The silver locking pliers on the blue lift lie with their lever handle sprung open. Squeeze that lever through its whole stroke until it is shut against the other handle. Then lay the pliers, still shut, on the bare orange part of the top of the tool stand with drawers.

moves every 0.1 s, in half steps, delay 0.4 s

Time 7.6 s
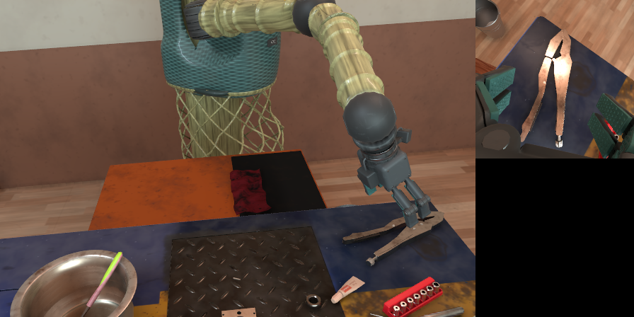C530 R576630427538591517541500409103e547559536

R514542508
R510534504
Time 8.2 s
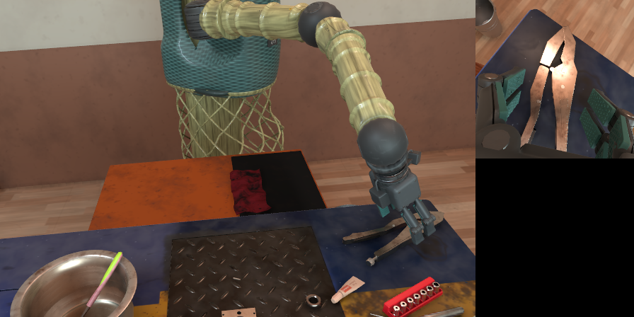C530 R583644430537592516541500409090e550566538

R501498501500500500481
hold
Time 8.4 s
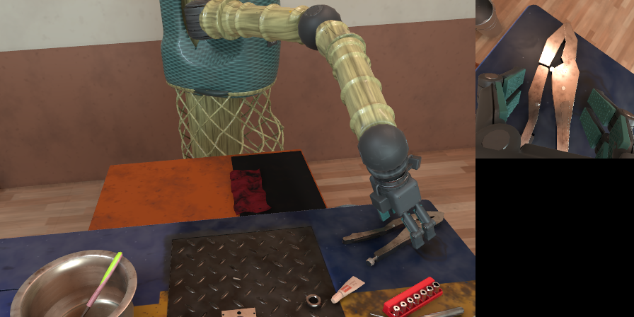C530 R584646430537591516541500409090e551568538

hold
R499498501
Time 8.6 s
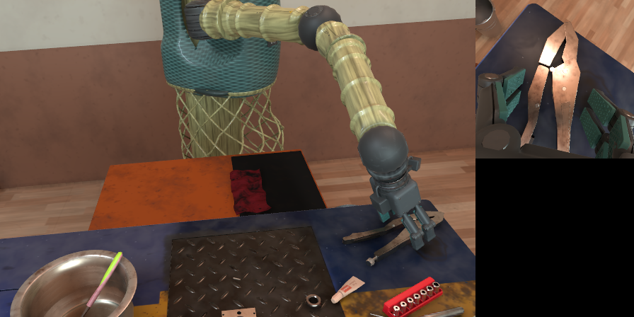C530 R584647430537591516541500409090e551569538

hold
R500500500500500500483
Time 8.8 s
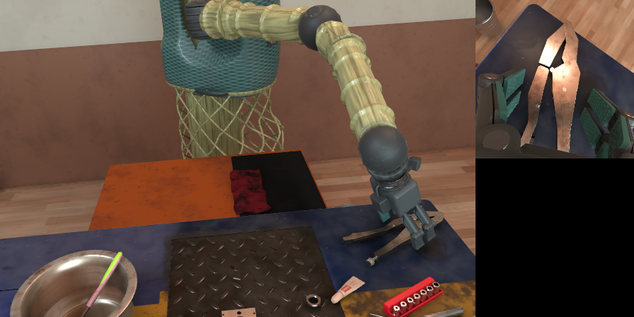C530 R584647430537591516541500409090e551569538

hold
R500502503
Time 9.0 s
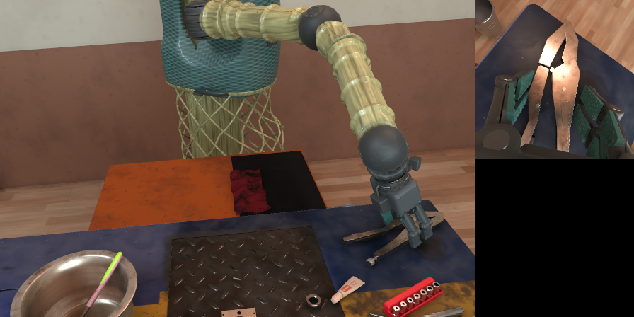C530 R584647430537591516541500409071e551569538

hold
R500504503501500501490
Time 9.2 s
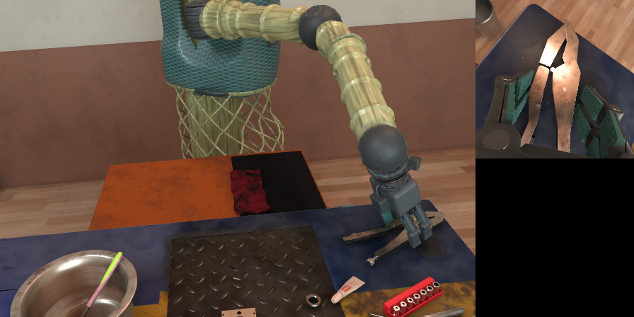C530 R584647430537591516541500409068e551569538

R501504501501500501490
R501504501500500500490
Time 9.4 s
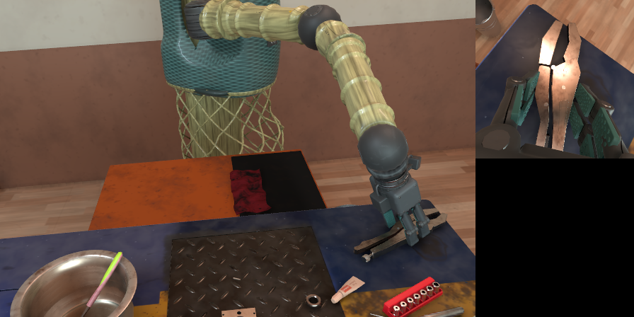C530 R584647430537592516541500409055e551568538

hold
hold
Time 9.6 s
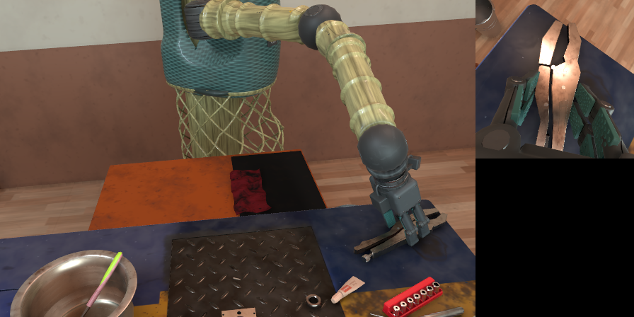C530 R584647430537591516541500409055e551568538

hold
R500494503
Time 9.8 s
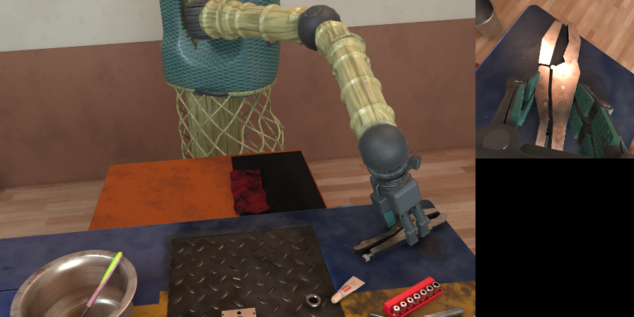C530 R584646430537592517541500409054e550569537

R500480503500502500500
R496456504500504500500
R488434510500508500500
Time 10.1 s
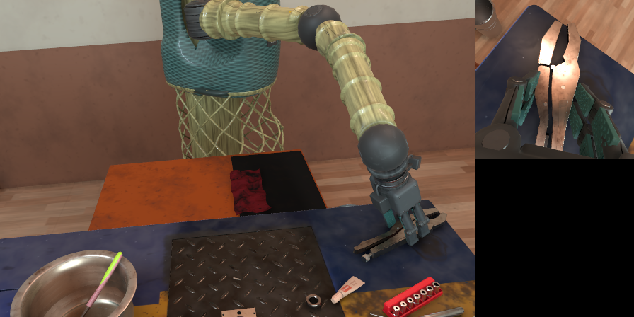C530 R584646430537591516541500409054e550568538

R464428524500516500500
R441438538500522500500
